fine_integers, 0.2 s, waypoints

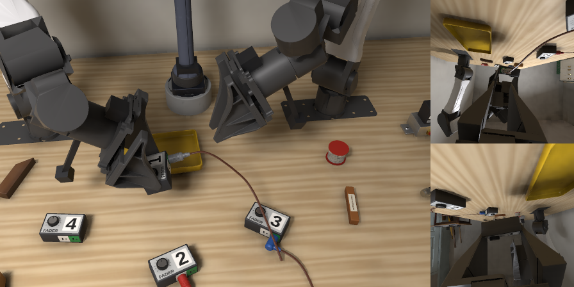R 276 -71 94, 4 83 -55, -100 0 -7, 64. L 237 37 133, 13 -87 -48, 99 10 9, 32. Camera 709 -21 593, -69 8 -72, 11 99 0
27579,-7122,9439,-16417,15702,8073,6423,23724,3747,13322,14988,15705,-7871,3155

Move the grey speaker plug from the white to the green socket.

27623,-6918,8314,-14833,17560,7130,5423,23387,5976,13348,14961,15690,-7976,3155
